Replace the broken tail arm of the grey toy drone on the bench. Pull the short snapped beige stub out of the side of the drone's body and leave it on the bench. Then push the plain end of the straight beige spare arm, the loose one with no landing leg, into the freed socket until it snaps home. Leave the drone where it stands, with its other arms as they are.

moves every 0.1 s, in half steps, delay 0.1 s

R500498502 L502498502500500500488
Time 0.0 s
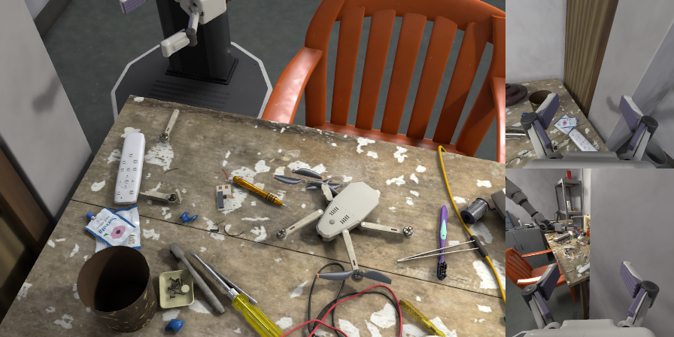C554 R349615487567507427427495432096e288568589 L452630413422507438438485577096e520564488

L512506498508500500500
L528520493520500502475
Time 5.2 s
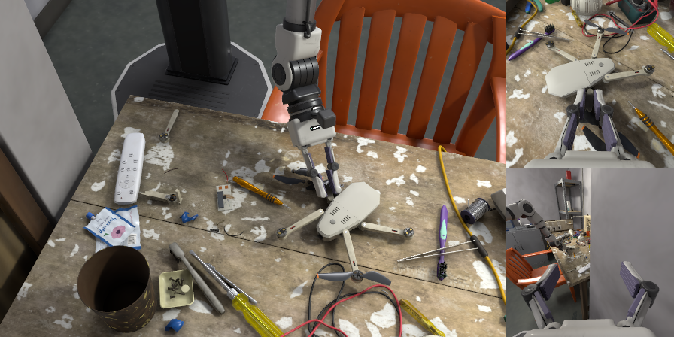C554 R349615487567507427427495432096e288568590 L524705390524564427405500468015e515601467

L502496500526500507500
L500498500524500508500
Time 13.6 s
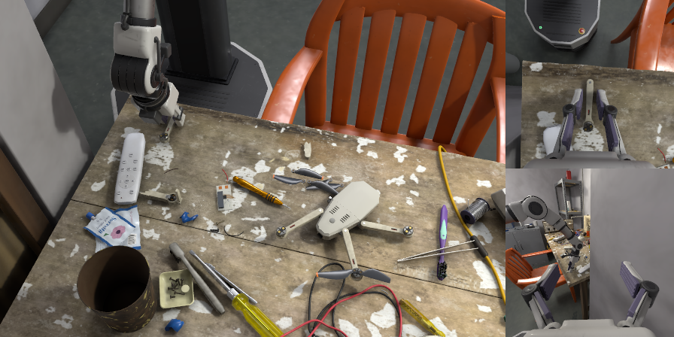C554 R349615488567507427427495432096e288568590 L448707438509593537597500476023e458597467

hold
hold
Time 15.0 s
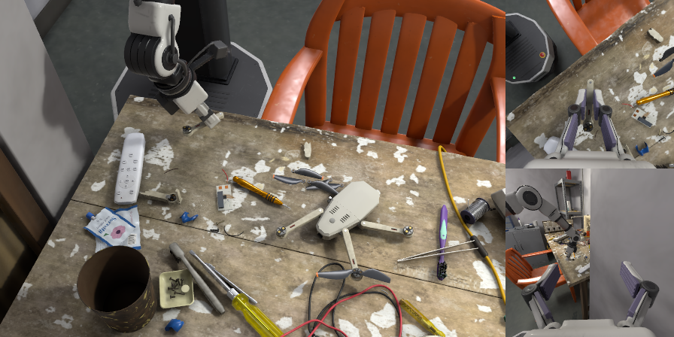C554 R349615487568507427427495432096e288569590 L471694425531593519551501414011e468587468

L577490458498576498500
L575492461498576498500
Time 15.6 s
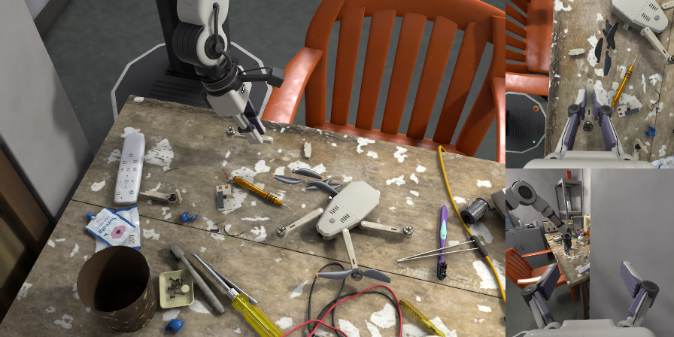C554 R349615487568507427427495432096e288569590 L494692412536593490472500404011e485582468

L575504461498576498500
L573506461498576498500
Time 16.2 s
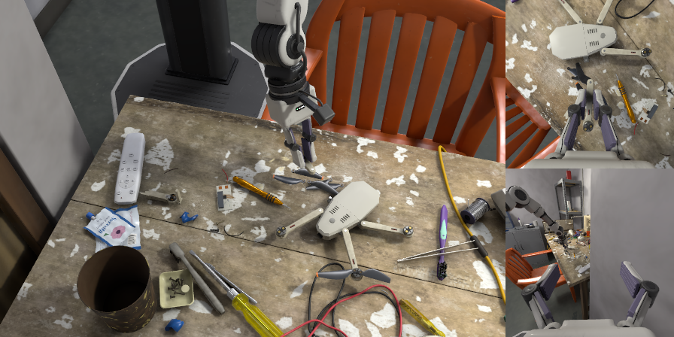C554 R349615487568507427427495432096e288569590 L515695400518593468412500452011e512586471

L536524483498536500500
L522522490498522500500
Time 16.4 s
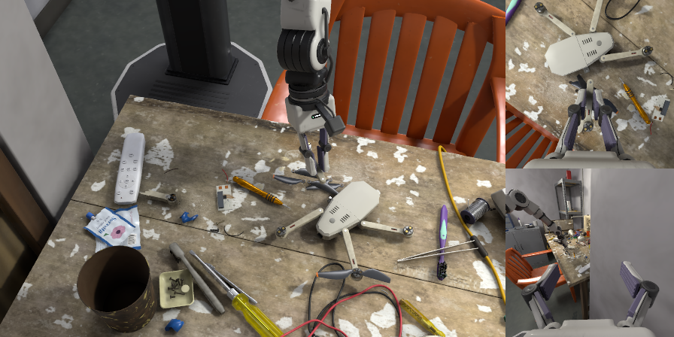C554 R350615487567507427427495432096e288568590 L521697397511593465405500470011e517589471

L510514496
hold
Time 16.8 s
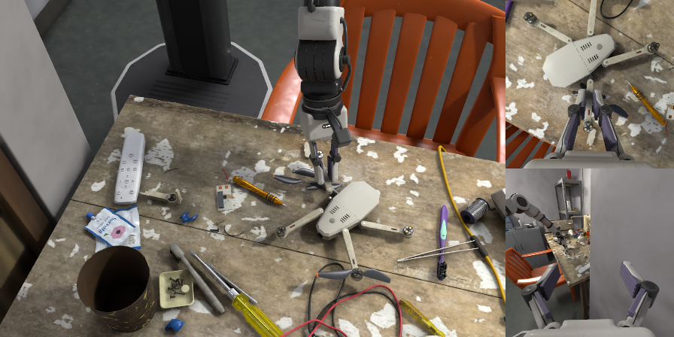C554 R350615487567507427427495432096e289568589 L524700395507593463402500479011e519593470

L500498504500502500500
hold
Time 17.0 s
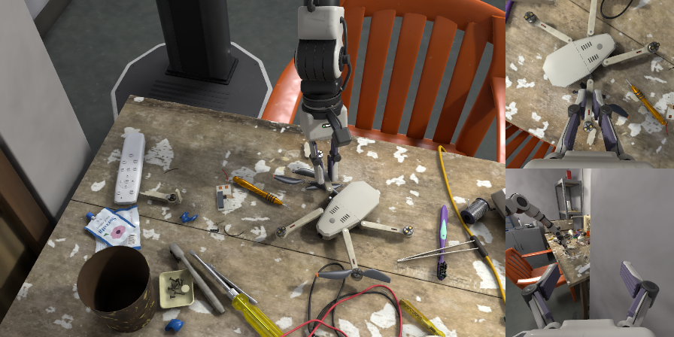C554 R350615487567507427427495432096e288568590 L524700395507593463402500479011e520593470

hold
L500498502
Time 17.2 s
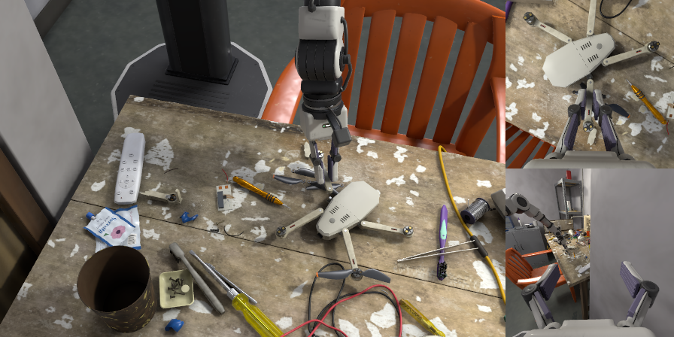C554 R350615487567507427427495432096e288568590 L524700395507593463402500480011e520593471

hold
L502502500
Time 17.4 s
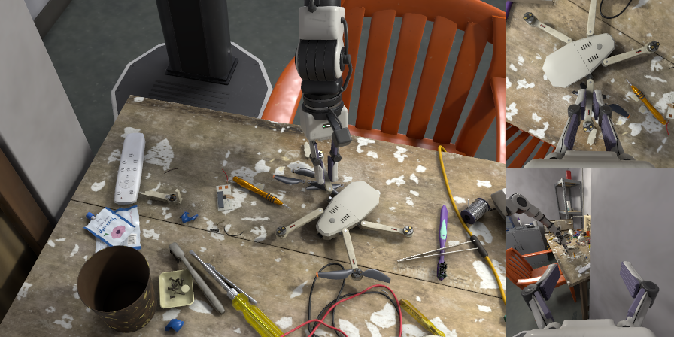C554 R350615487567507427427495432096e288568590 L524700395507593463402500480011e520593470

L504506492
L504510490
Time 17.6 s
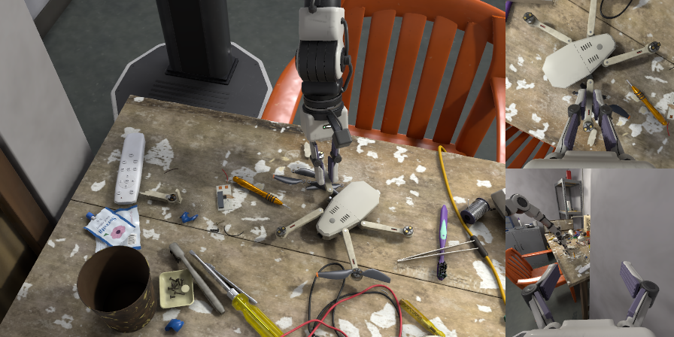C554 R349615487567507427427495432096e288568590 L524701395507593463402500480011e520594470

L502512494
L500512502
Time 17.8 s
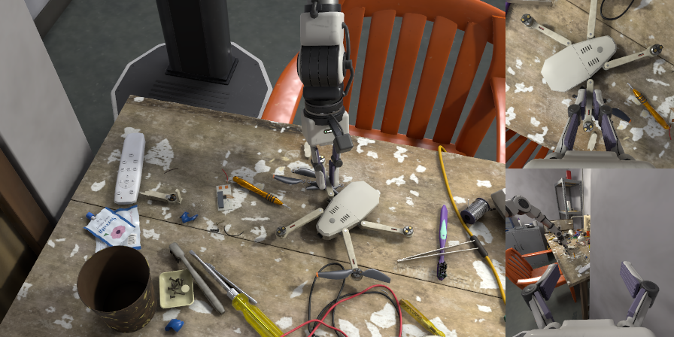C554 R350615487567507427427495432096e288568590 L524702393507593463402500480011e519595469

L500508502
L500506504
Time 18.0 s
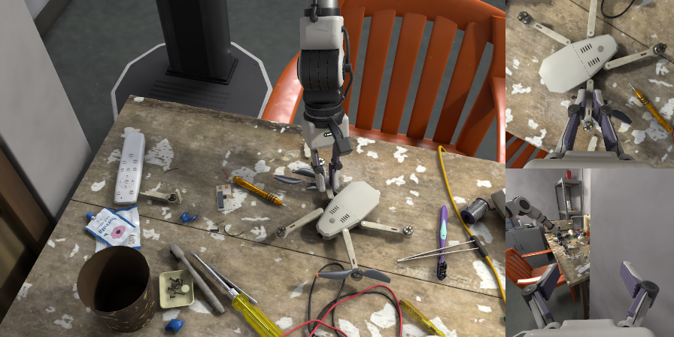C554 R350615487567507427427495432096e288568590 L524704393507593463402500480011e518597469

L500506504
L500506504
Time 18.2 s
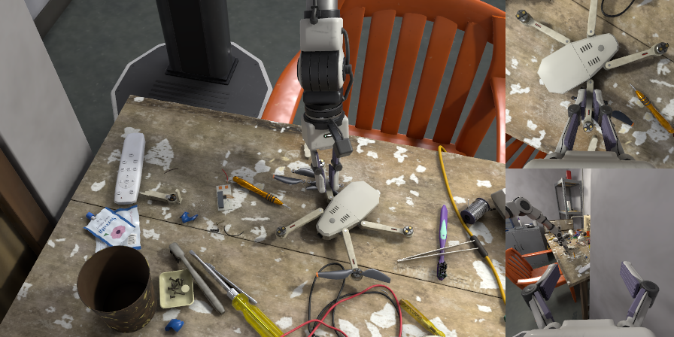C554 R350615487567507427427495432096e288568590 L524704393507593463402500480012e518597469

hold
L500498502
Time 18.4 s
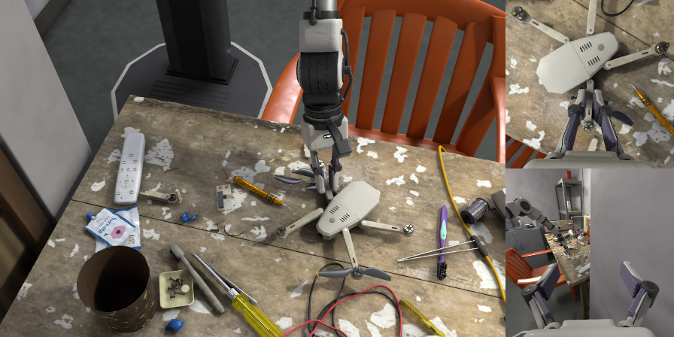C554 R349615488567507427427495432096e288568590 L524705393507593463402500480012e518598468

L500488502
L500484504
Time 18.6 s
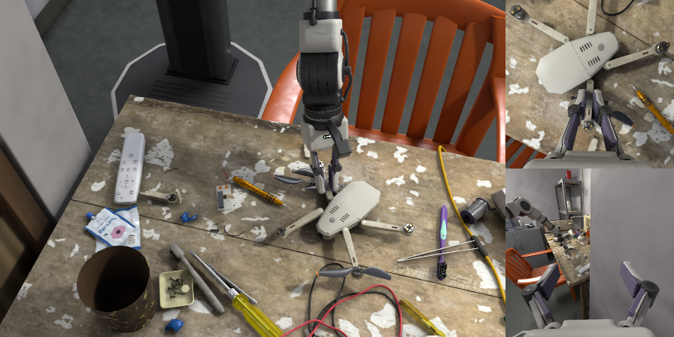C554 R349615487567507427427495432096e288568589 L524705393507593463402500480012e518598468

hold
L500494504500500498500
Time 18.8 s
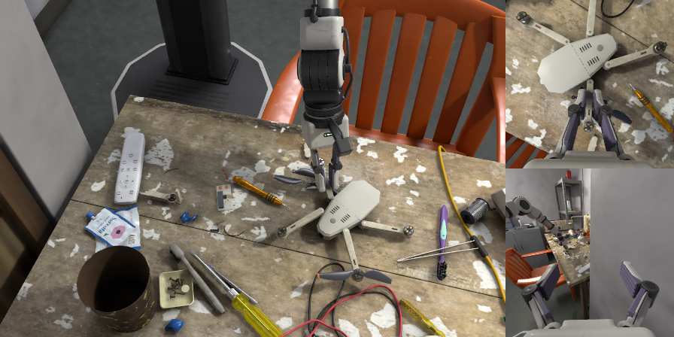C554 R350615487567507427427495432096e289568589 L524703393507593463402500480012e518597469

hold
hold
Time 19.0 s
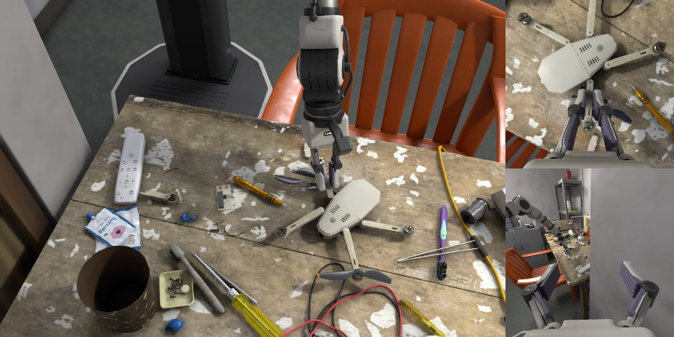C554 R350615487567507427427495432096e288568590 L524703393508593463402500480011e518596469

hold
L500498502
L500500502
L500504502
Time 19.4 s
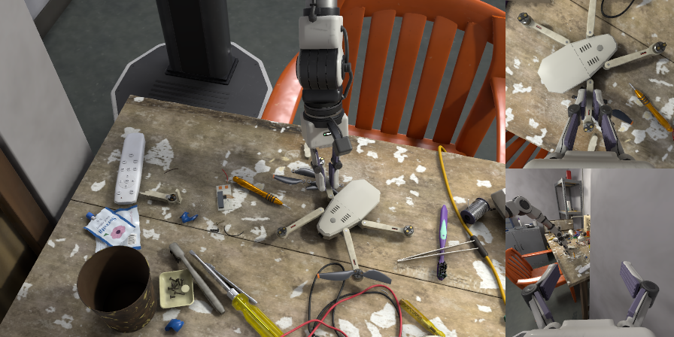C554 R350615487567507427427495432096e288568590 L524703393508593463402500480011e518597469

L500506502500500500517
hold
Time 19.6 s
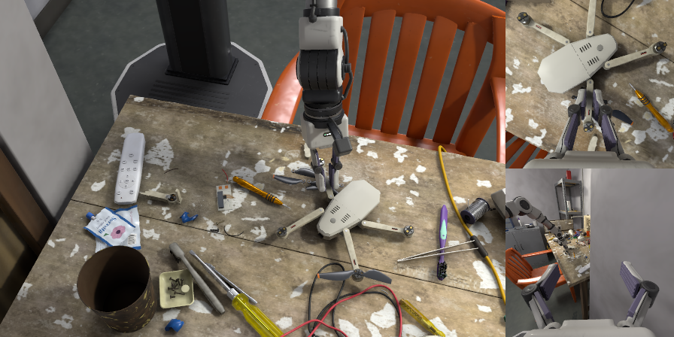C554 R350615487567507427427495432096e288568590 L524704393508593463402500480011e518597469

hold
L500498504
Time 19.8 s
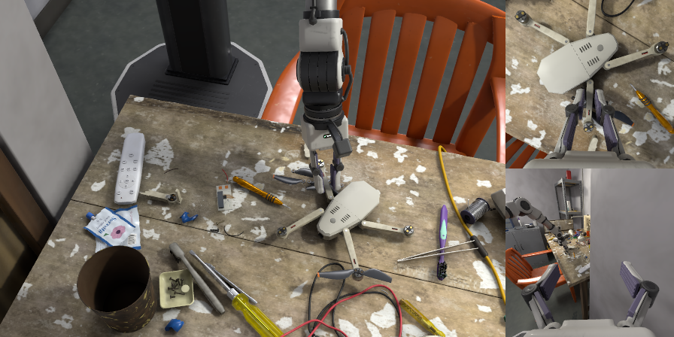C554 R350615487567507427427495432096e288568590 L524704393508593463402500480026e518598468

hold
hold
hold
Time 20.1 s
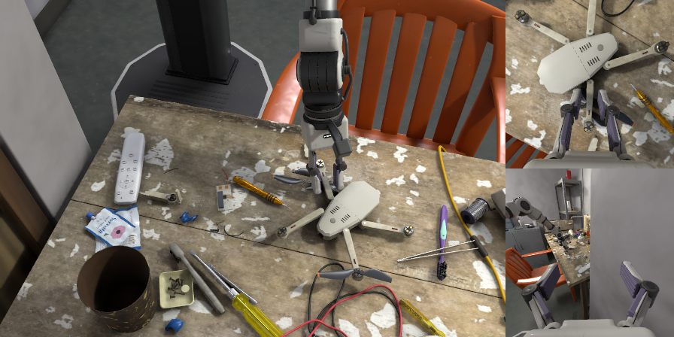C554 R350615487567507427427495432096e288568590 L524705393508593463402500480029e518597468

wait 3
L498498504
hold
L498496504
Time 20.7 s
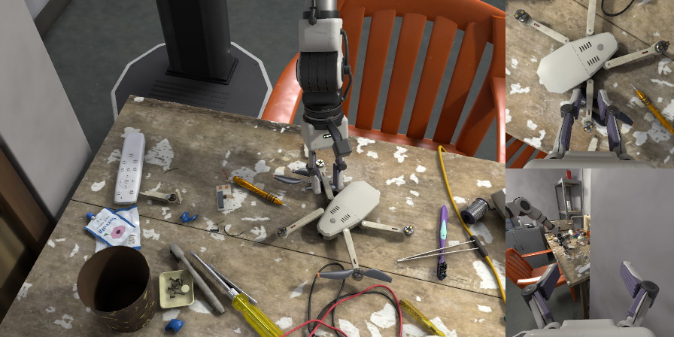C554 R350615487567507427427495432096e288568590 L524705393508593463402500480029e518597468

hold
hold
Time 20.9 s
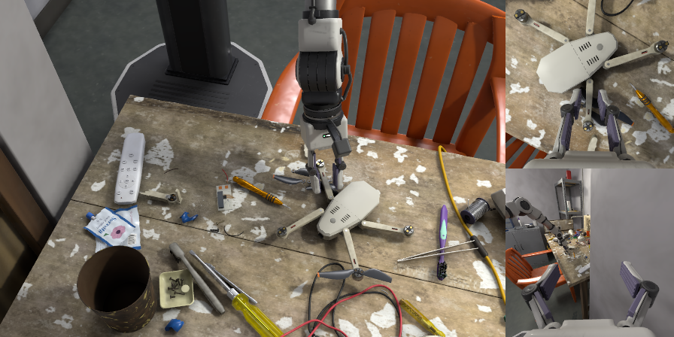C554 R350615487567507427427495432096e288568590 L524704393508593463402500480029e518597468

hold
L500480504
L500458504500500500540
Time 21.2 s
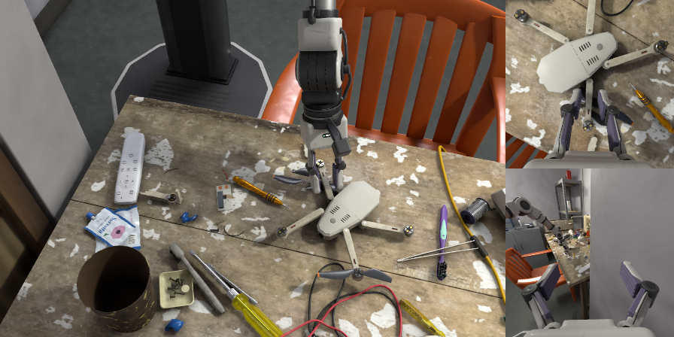C554 R350615487567507427427495432096e288568590 L524704393508593463402500480029e518597468

L498432508500500500540
L496418512500500500540
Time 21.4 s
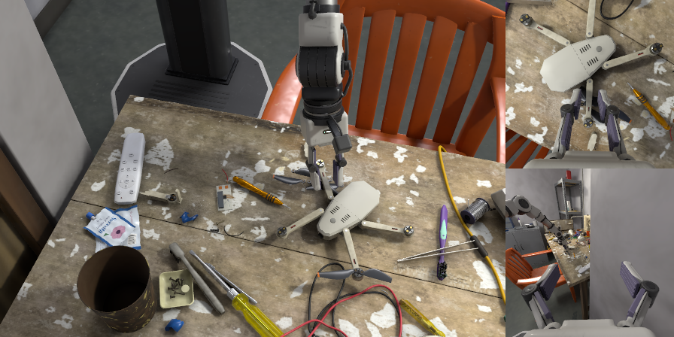C554 R350615487567507427427495432096e288568590 L524701393508593463402500480029e519594470

L496410516500500500540
L496414520500500500540
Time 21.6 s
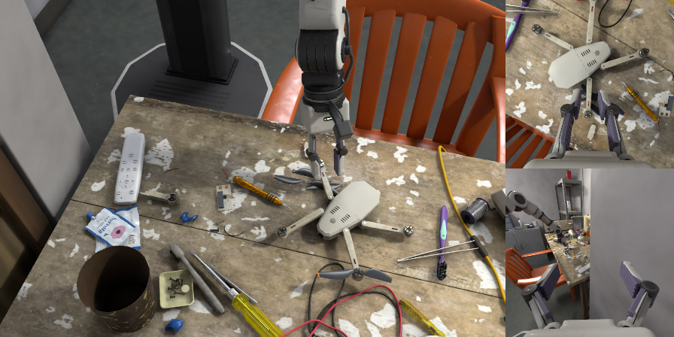C554 R350615487568507427427495432096e288568590 L524692394508593463402500480029e521588473

L496432520500500500540
L498450516502500500540
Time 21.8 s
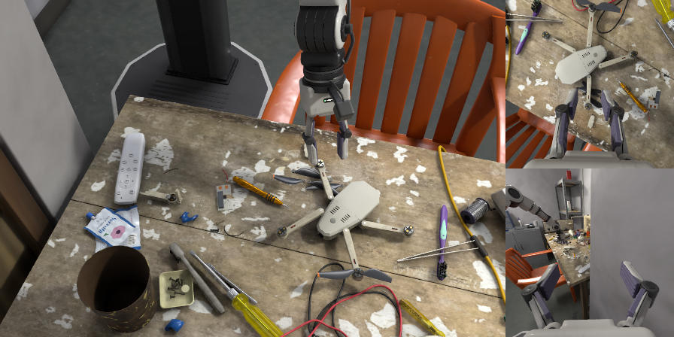C554 R349615487568507427427495432096e288568590 L523683396508592463402500481051e524582477

L498474510502500500525
hold
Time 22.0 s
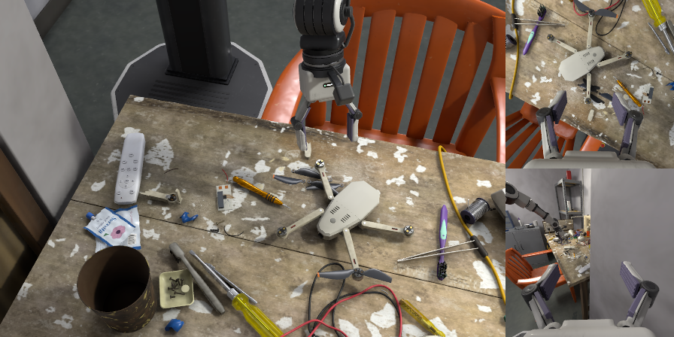C554 R350615488568507427427495432096e288568589 L523678398508593463402500481084e525579479

hold
hold
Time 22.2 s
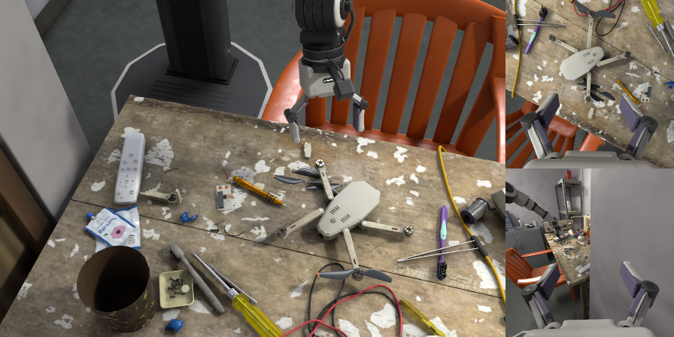C554 R349615487567507427427495432096e289568589 L523677398507593463402500481096e525578480

hold
hold
